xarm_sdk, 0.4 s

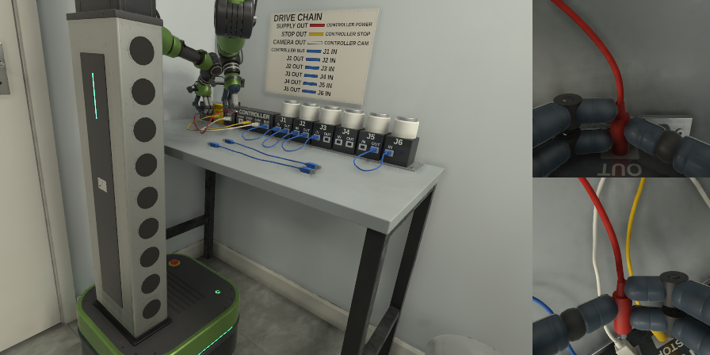R 327 15 903, 13 14 -98, 46 87 19, 5, tips 0 -11 126, 12 11 130, -12 12 130. L 421 283 853, 0 0 -100, 9 100 0, 5, tips 0 11 127, 12 -11 130, -12 -12 130. Base. Camera -554 -836 1062, 76 56 -32, 62 -78 8
right.set_servo_cartesian([327.4, 15.2, 903.0, 169.3, 2.5, 151.9])
right.set_gripper_position(33)
right.move_thumb(0.0, -10.8, 126.3)
right.move_index(11.5, 10.7, 129.5)
right.move_middle(-11.5, 11.8, 129.9)
left.set_servo_cartesian([420.6, 283.3, 852.9, 180.0, 0.0, 174.9])
left.set_gripper_position(35)
left.move_thumb(0.0, 10.8, 126.8)
left.move_index(11.5, -11.1, 129.7)
left.move_middle(-11.5, -11.8, 130.1)
base.move(0.0, 0.0, 0.0)

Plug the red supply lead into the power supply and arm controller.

right.set_servo_cartesian([332.1, 18.6, 900.6, 170.4, 2.5, 154.8])
right.set_gripper_position(0)
right.move_thumb(0.0, -0.7, 119.6)
right.move_index(11.5, 1.8, 124.5)
right.move_middle(-11.5, 2.2, 125.0)
left.set_servo_cartesian([401.1, 282.0, 881.9, 180.0, 0.0, 177.2])
left.set_gripper_position(320)
left.move_thumb(0.0, 32.4, 129.7)
left.move_index(11.5, -31.2, 130.6)
left.move_middle(-11.5, -31.1, 130.8)
base.move(0.2, 0.0, 0.0)
